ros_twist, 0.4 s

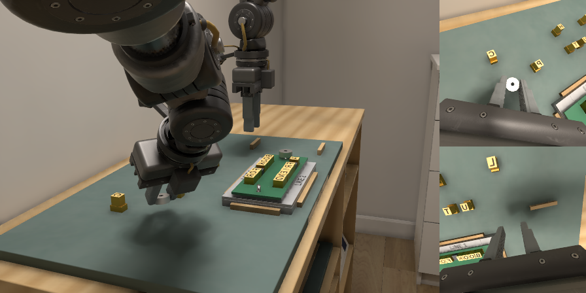R 505 -124 87, 0 0 -100, 8 -100 0, 31. L 521 204 52, 54 -38 -75, -58 -81 0, 23. Base. Camera 165 732 307, 42 -86 -28, -90 -43 -3

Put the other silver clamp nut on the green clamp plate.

right_twist: {linear: {x: 0.000, y: 0.000, z: 0.000}, angular: {x: 0.00, y: 0.00, z: 0.00}}
right_gripper: {position: 0.031}
left_twist: {linear: {x: 0.000, y: 0.002, z: -0.039}, angular: {x: 0.00, y: 0.00, z: 0.00}}
left_gripper: {position: 0.000}
cmd_vel: {linear: {x: 0.000, y: 0.000}, angular: {z: 0.000}}
